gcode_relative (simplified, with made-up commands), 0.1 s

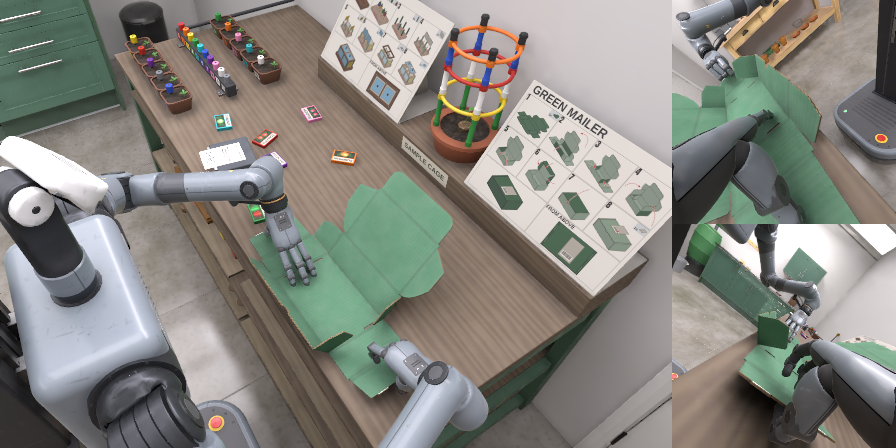R 491 -191 821, -2 36 -93, -6 93 36, 22, tips 17 20 108, 26 73 109, 6 44 75, -13 40 67. L 443 204 798, 1 13 -99, -1 99 13, 96, tips 16 25 116, 33 -144 95, 6 -160 91, -22 -146 94. Base. Camera 144 -531 1819, 35 56 -75, 86 -51 2

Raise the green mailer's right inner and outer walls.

T1 G91 G1 X-0.3 Y4.2 Z9.8 A0.8 B0.0 C0.0 S21.6
